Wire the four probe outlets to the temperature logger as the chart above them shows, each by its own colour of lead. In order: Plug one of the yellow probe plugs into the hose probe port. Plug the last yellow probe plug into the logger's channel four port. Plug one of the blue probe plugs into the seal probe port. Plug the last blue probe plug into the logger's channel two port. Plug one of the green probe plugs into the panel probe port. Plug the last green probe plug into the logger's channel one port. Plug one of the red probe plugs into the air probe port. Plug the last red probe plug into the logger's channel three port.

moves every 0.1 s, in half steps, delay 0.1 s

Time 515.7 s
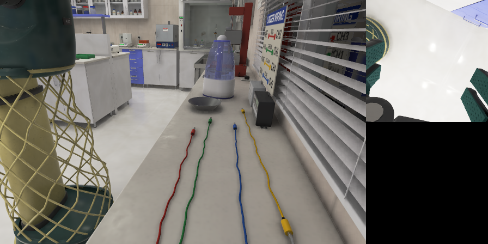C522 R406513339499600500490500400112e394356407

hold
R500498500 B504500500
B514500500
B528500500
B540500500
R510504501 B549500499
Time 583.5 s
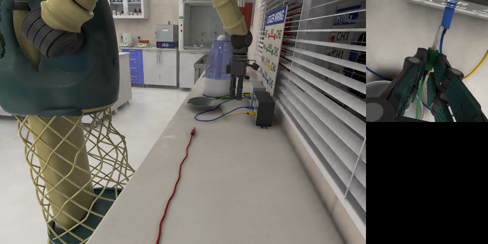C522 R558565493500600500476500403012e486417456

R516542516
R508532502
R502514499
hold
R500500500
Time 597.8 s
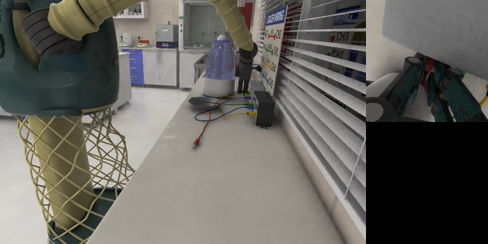C522 R581572551507593537480537409012e504446468

R519500497
hold
hold
R504498498
R499498498
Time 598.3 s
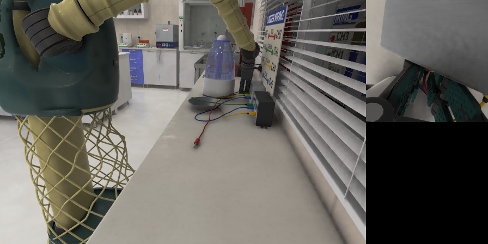C522 R582572551507593537481538409012e504446468

R497498499
hold
hold
R499498498500502500514
R499498498500502500509
R500500500499500498500
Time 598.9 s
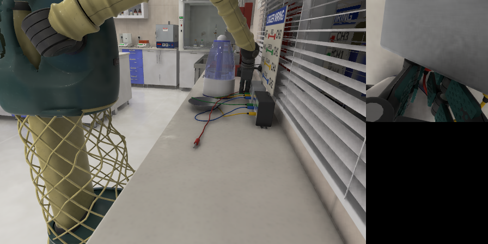C522 R582572551508593537480538410026e504446468

hold
R497494499
R493482495
R486466483500502500500
R479454470498506501500
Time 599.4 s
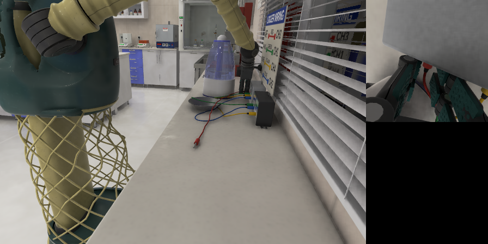C522 R582571550508593537481538409021e503444468

R469458451496512502503
R458478427495524503500
R451496411493532504503
R450504404492534502500
R452504405491534505500
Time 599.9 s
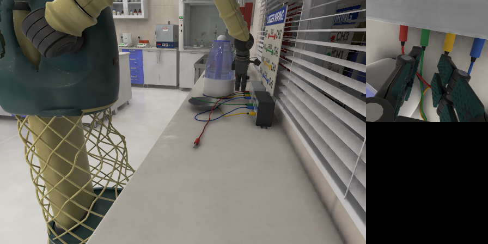C522 R571563532514594531462534414026e491423463

R451504406491534505500
R450506404491536505504
R450506404492536507500e464460501
R451504406492536507500
R452504405492534507500
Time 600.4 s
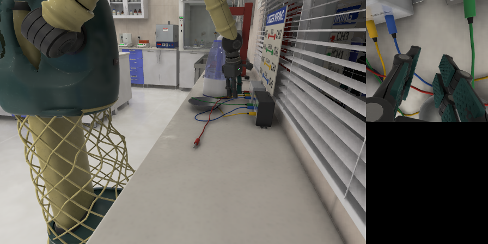C522 R557565506518596519434526430030e480411464

R451504406493534508504
R449506407495536507500
R451506406495536507500
R450506404493534508500
R451504406496534509504
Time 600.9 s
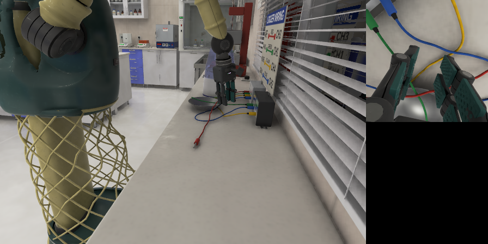C522 R543566479516598509413519455034e473404462

R449504407496536509500
R450504404496536509500
R451504406496534509500
R449504407499534510504
R449506407499536510500e494494464
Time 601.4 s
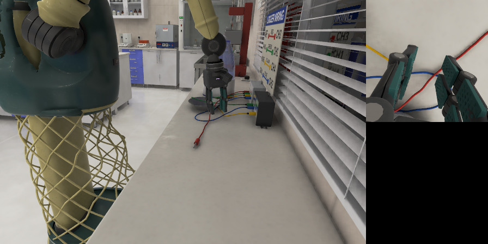C522 R528567454510599502402510486041e469401455

R451506406498536508500
R452504408498534508500
R453504414500532509503
R458504420500530509500
R467504436499524507500
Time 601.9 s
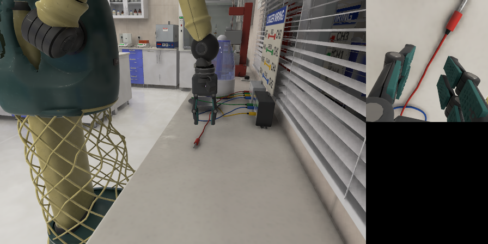C522 R516569431503600500401503515045e468400445

R478502460500516504500
R489500481499508503500
R496498493
hold
hold
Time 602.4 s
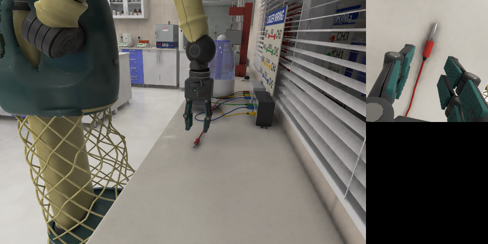C522 R510569421500600500404500528045e467400441

hold
hold
R502510499500502500485
R502524499
R504538498499502498500
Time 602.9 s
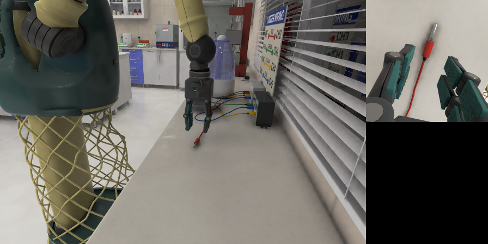C522 R510570420500600500404500529043e468401441

R504546498
R502540499
R500528500
R498514501
hold
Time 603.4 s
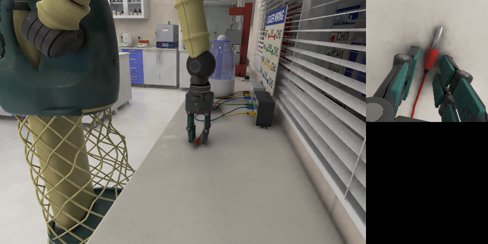C522 R511581420500600500405500530030e476408437

hold
R500500500500500500470
hold
hold
hold
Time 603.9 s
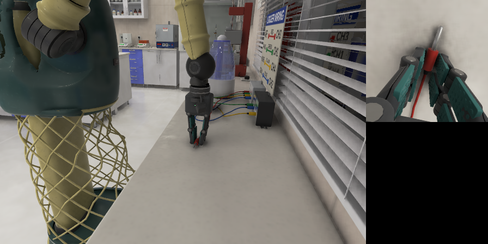C522 R511581420500600500405500530013e476408437

hold
hold
R501486502
R501468502
R504444507500496500500
R510430518500486500500
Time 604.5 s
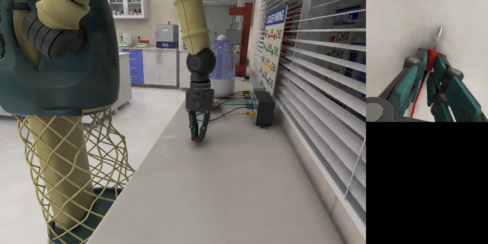C522 R512574421501600500404501529012e471403440

R529440541498466501500e465468533
R549464564499446503500e486486528
R560484576501436502500e505502525
R561494578501434502500e514510517
R560498579500432500500
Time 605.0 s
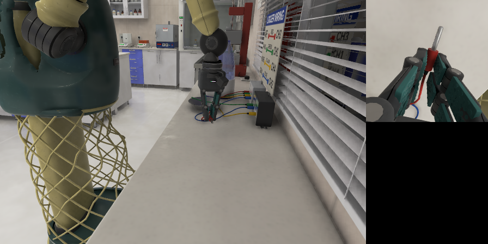C522 R523565435499600499401499486012e467399447

R560498579502432499500
R561498578502434499500
R561498578502434499500
R560498579502432499500
R560498579500432500500
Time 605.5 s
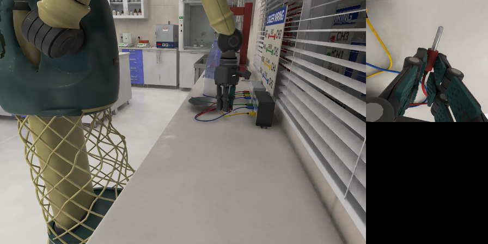C522 R541564459500600500435499424012e475405450

R561498578500434500500
R558502576502438499500
R546520555502452499500
R533538530502472499500
R521542513502488499500
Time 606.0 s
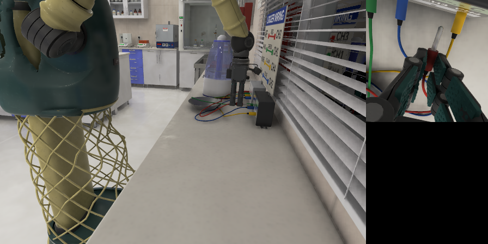C522 R554567475499600499477499403012e482413451

R511532503e520524496
R502516499
hold
hold
R500500500
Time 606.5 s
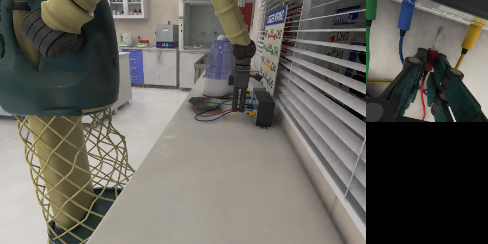C522 R556572475500600500480500402012e487419451

hold
hold
R504500500
R512500500
R515502499
